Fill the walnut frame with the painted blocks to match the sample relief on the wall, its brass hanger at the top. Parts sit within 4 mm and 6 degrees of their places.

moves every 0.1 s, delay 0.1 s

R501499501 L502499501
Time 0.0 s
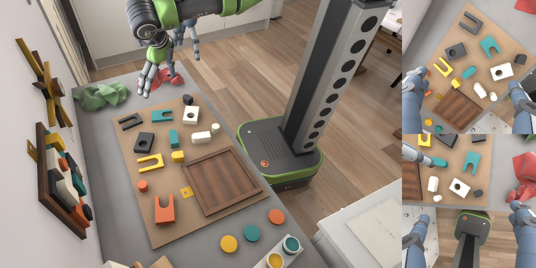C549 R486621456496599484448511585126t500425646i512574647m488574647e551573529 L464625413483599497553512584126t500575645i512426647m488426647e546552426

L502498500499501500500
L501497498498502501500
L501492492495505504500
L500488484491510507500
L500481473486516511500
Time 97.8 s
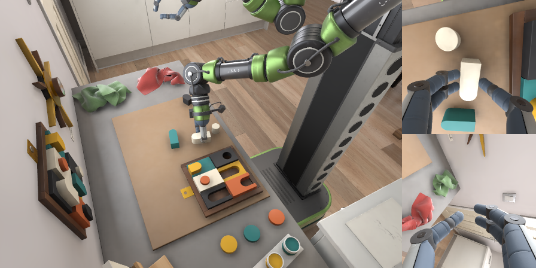C549 R464595473413550501450413501017t500483645i512516646m488517647e575599472 L498678404500600502516502401028t500524645i512478647m488479647e568585390

L502475499t500493497i500504498m500504498
L502464498t500490496i500507497m500507497
L503460493500499500500t500491497i500507498m500507498
L505463484500498500500i500508498m500508498
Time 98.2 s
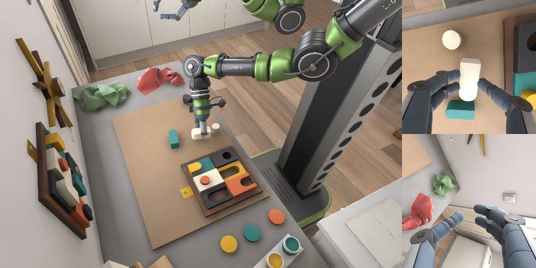C549 R464594473413550501450413501017t500483645i512516646m488517647e575599472 L499669403500600502516502401026t500522644i512478646m488479646e573588388

L508475468500496500500
L512486452500494500500
L516494437500492500500
L519498427500491500500
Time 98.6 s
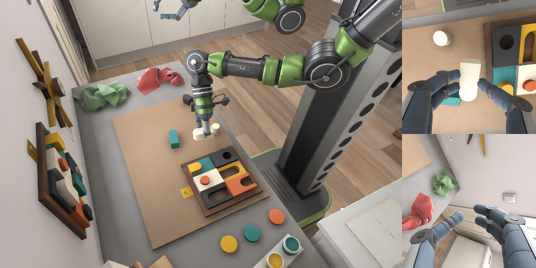C549 R464595473413550501450413501017t500483645i512516646m488517647e575599472 L501662390500600502522502403026t500522644i512479646m488479646e580592382

L520499422500490500500
L520500421500490500500
L520503423499490500500
L519508426499491500500
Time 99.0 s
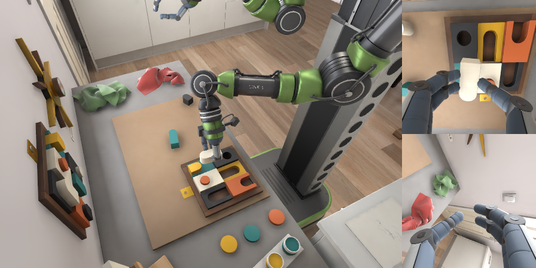C549 R464594473413550501450413501017t500483645i512516646m488517647e575599472 L507662364499600503533503406026t500522644i512479646m488479646e588596373

L517515437499492500500
L513520449499493500500
L509519467
L506514482
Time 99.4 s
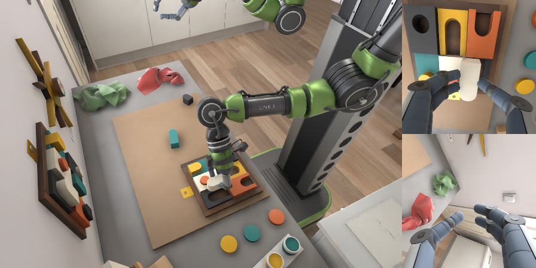C549 R464594473413550501450413501017t500483645i512516646m488517647e575599472 L512668346500600502541502409026t500522644i512479646m488479646e590596369

L503507493
hold
hold
hold
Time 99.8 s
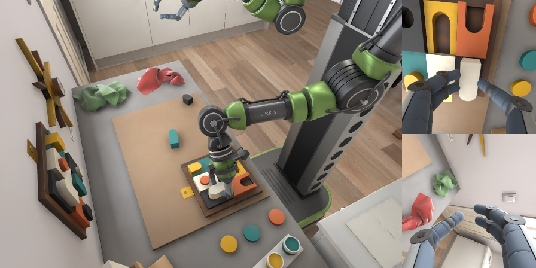C549 R464594473413550501450413501017t500483645i512516646m488517647e575599472 L512670344500600502541502409026t500522644i512479646m488479646e590596369

L501501500501500501500
L501502500
L501504500501501502500
L501505500501501501500
L501506500
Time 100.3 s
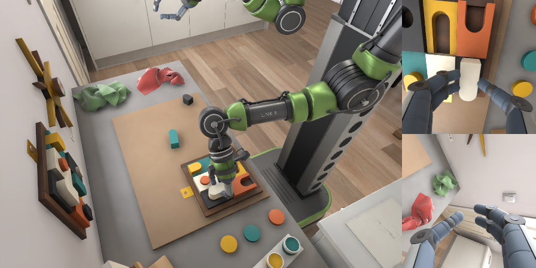C549 R464594473413550501450413501017t500483645i512516646m488517647e575599472 L512671344498600503541503409026t500522644i512479646m488479646e590596369

L501507500
L501509500
L501510500
L501509500
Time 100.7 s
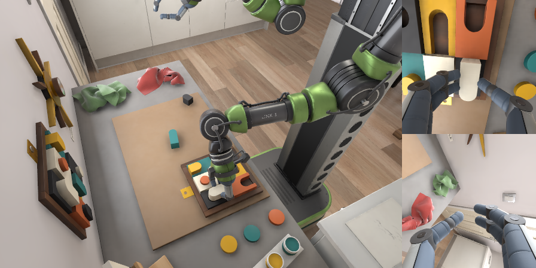C549 R464594473413550501450413501017t500483645i512516646m488517647e575599472 L513674344498600503540504409026t500522644i512479646m488479646e589596368

L501508500
L501506500
L501504500
hold
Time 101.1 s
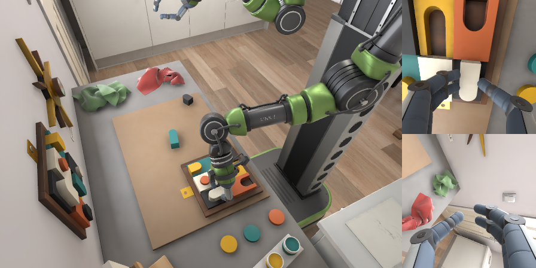C549 R464594473413550501450413501017t500483645i512516646m488517647e575599472 L513677344498600503540504409026t500522644i512479646m488479646e589596368

hold
hold
R499499497t500495500i500504500m500504499 Lt500494499i500506499m500506499
R495499492501499500500t500489500i500511500m500510499 L501498500t500498500i500502500m500502500
R485500479m500510500 L501496500t500501500i500499500m500499500
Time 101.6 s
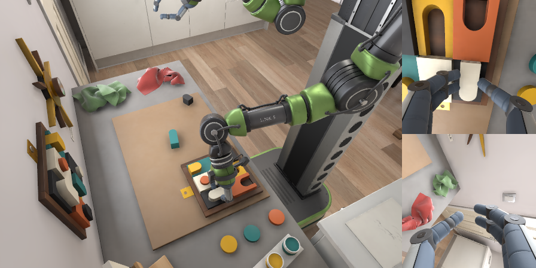C549 R464594472413550501450413501021t500480645i512518646m488518647e575599472 L513677344498600503540504409026t500523645i512479646m488479646e589596368

R474503464501498500500 L501491500t500502500i500498500m500498500
R465513447501497500500 L501478500500499501500t500503500i500497500m500497500
R461524435500496499500 L502462498499497502500
R464541429500494496500 L506444494496492506500i500497500m500497500
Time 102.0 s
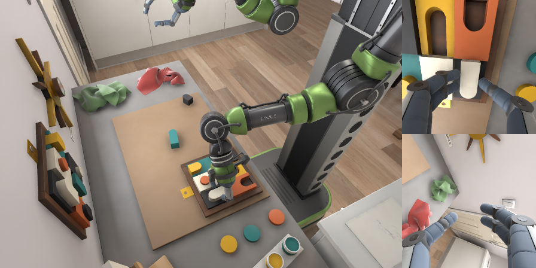C549 R454597460413550500450413499038t500472645i512527646m488527647e565599471 L512673344498600503541504409032t500525645i512476646m488476647e591596369

R471554428499493492500 L511429488493485512500t500502500m500497500
R482566431498493487500 L518420480489475522500i500498500
R492572434498493482500 L524416473487467530500
R504575439499493476500 L528415467487461535500i500499500
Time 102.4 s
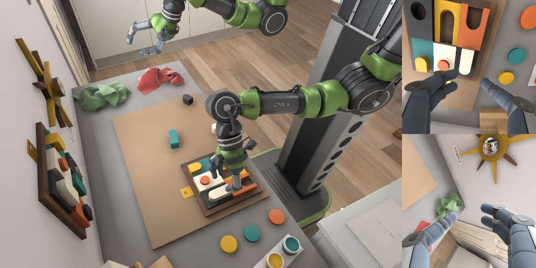C549 R445615436419558494442419496039t500472645i512527646m488527647e555598467 L515650339482598493557504418036t500527645i512474647m488474647e604599370

R514575442500492471500 L529415464488459538500t500501500
R524575446502493466500 L529415462491459539500
R533574450505493462500 L529417462494461538500
R541571457507494461500 L527423464498464536500
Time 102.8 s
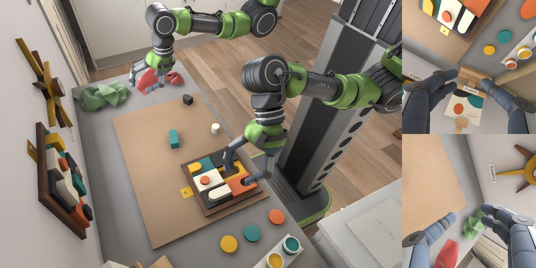C549 R450641417443581489419442490039t500472645i512527646m488527647e542595459 L523622327452581466581527448038t500528645i512473647m488473647e617599372

R546567462508495461500 L526430465500467533500
R547560470508496465500 L526444465504469532500
R543552477508496470500 L526458464507470531500
R534539486506497478500 L526473463510471530500
